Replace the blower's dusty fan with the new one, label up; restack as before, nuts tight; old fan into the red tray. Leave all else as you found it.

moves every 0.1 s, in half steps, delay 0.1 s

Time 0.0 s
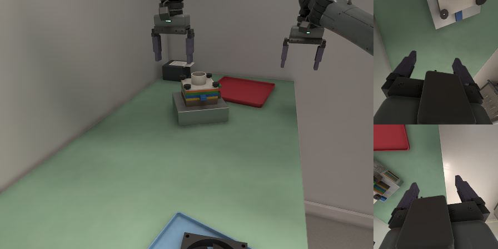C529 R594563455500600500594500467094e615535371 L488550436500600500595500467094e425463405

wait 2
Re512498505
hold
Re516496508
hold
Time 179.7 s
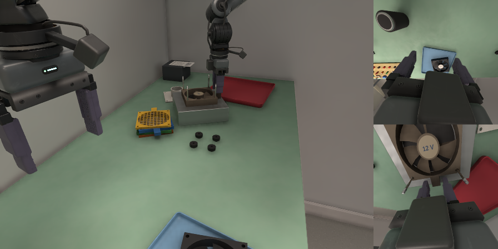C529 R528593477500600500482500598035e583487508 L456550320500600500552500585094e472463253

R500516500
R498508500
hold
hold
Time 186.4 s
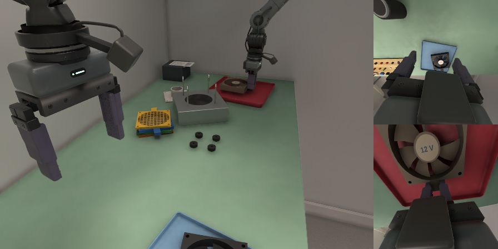C529 R573608522500600500548500588022e615480504 L465550317500600500552500585094e482463250

R500514500
hold
hold
hold
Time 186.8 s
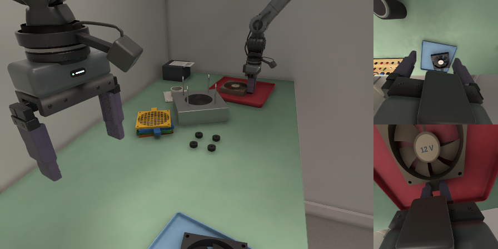C529 R573611522500600500548500588022e614481504 L465550317500600500552500585094e482463250

R500500502500500500513
hold
hold
hold
hold
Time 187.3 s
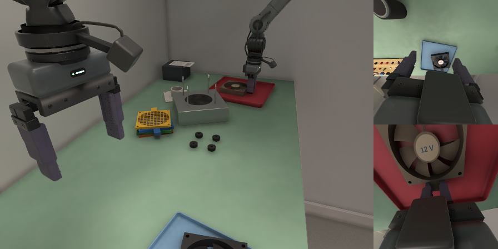C529 R573611522500600500548500588032e614481504 L465550317500600500552500585094e482463250

hold
hold
hold
R500490500
R500480500
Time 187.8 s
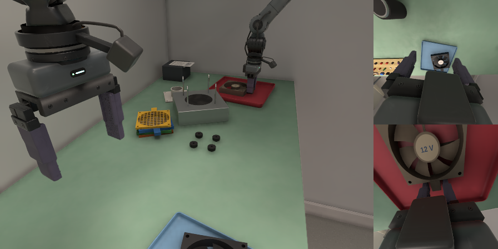C529 R573610522500600500548500588035e615480504 L465550317500600500552500585094e482463250

R500476500
R500476500
R498482500
R498488500
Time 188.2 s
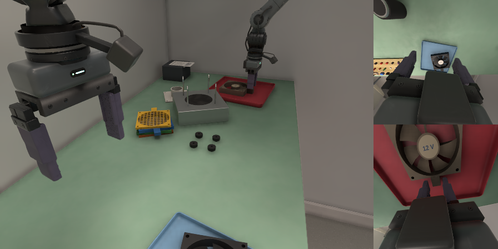C529 R573605523500600500548500588035e617477504 L465550317500600500552500585094e482463250

R500494498
hold
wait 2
B499501500
B494505500
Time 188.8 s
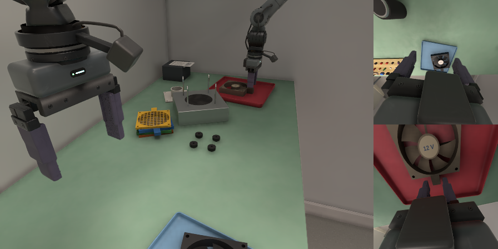C529 R573604522500600500548500588035e618477504 L465550317500600500552500585094e482463250

B487511500
B480517500
B475522500
B469527500
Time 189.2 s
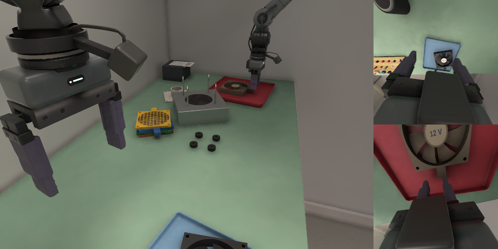C529 R576604512500600500548500588035e621477494 L468550307500600500552500585094e485463240

B464531501
B459534501
B455537500
B452541500
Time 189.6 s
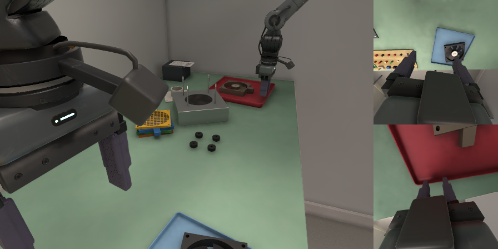C529 R585604487500600500548500588035e628477472 L477550282500600500552500585094e492463217

B450543500
B449544500
B449544501
B449544501
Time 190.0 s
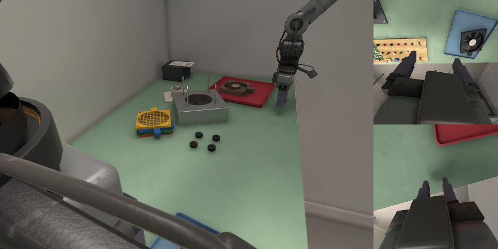C529 R593604458500600500548500588035e637477444 L486550252500600500552500585094e502463188

B449543500
B451541500
B454539500
B457536500
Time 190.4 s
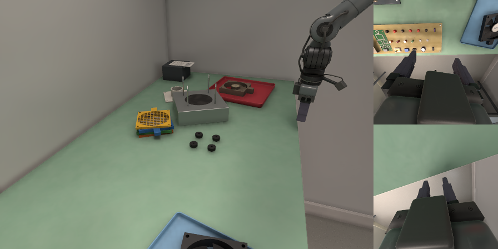C529 R601604434500600500548500588035e646477416 L494550229500600500552500585094e511463161

B461533501
B467529501
B472524500
B478519500
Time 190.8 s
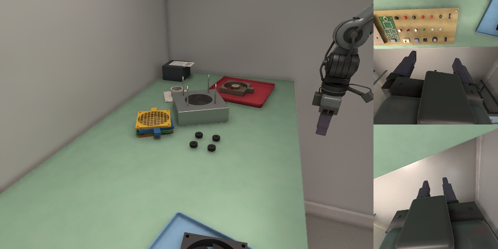C529 R608604413500600500548500588035e652477397 L501550207500600500552500586094e517463142

B484514500
B490508500
hold
hold
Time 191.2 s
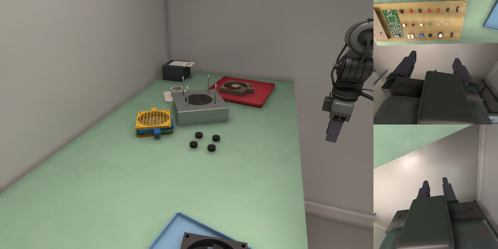C529 R610604409500600500548500588035e654477391 L503550203500600500552500586094e520463135

hold
hold
R499500496
R488500486
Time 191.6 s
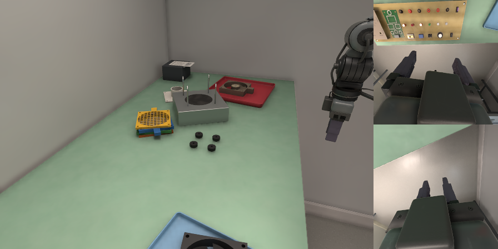C529 R609604408500600500548500588035e654477391 L503550203500600500552500586094e519463136

R476500471500498500500
R459500450500496500500
R444498431500494500500
R436498421500492500500
